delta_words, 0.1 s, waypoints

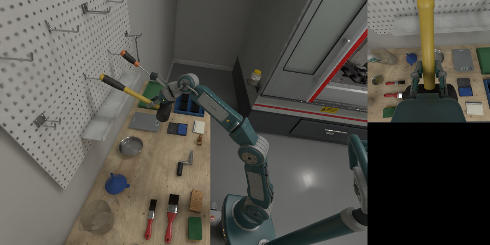R -98 491 576, -76 64 8, 11 0 99, 22. Base. Camera 1857, 7 72 69, 99 -10 0

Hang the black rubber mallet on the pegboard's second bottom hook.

R left 5 down 5 tipright 1 close 22 B500499500
